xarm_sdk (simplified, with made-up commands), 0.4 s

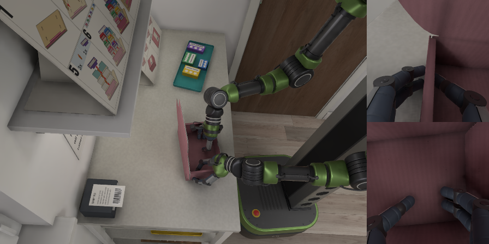R 516 -41 821, 14 -1 -99, 6 -100 2, 40, tips 0 -29 146, 12 28 146, -12 28 146. L 561 113 825, 75 8 -66, 10 -100 -1, 6, tips 0 12 144, 12 -11 146, -12 -11 146. Base. Camera 712 508 1823, -10 -55 -83, -99 8 7
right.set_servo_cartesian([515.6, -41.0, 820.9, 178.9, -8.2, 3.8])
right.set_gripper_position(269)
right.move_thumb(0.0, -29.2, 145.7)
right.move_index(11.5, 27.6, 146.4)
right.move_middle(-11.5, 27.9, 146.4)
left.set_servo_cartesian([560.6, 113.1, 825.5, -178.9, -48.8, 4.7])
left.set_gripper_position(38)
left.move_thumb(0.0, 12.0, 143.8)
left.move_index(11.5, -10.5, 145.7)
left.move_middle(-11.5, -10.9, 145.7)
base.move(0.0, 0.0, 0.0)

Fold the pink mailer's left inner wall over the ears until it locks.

right.set_servo_cartesian([513.9, -42.3, 806.3, 178.7, -8.2, 4.0])
right.set_gripper_position(349)
right.move_thumb(0.0, -36.7, 147.5)
right.move_index(11.5, 27.4, 146.3)
right.move_middle(-11.5, 37.3, 149.4)
left.set_servo_cartesian([561.8, 113.2, 824.4, -178.8, -48.8, 4.7])
left.set_gripper_position(134)
left.move_thumb(0.0, 22.5, 144.3)
left.move_index(11.5, -21.6, 146.0)
left.move_middle(-11.5, -21.4, 145.9)
